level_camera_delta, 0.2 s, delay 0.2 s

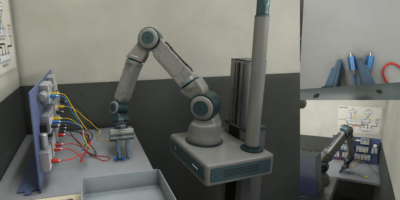R -125 537 1172, 12 87 -48, -97 0 -25, 28. Base. Camera 555, 0 23 97, 100 1 0

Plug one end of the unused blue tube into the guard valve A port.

R500500500500499500472 B500500500
